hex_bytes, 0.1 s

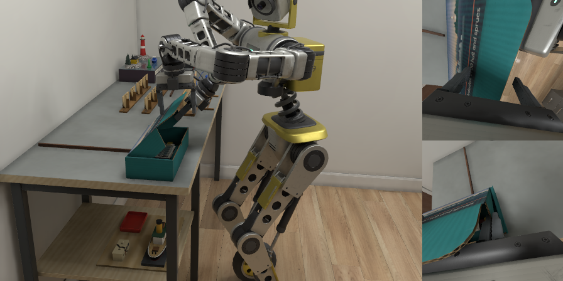R -102 507 1544, -67 74 7, 20 9 98, 2. L -95 446 1421, 10 100 -1, 99 -10 -11, 94. Base. Camera 1405, 1 36 93, 100 -3 0

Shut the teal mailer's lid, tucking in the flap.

8008008008008008009EE800800800800800800260800800800
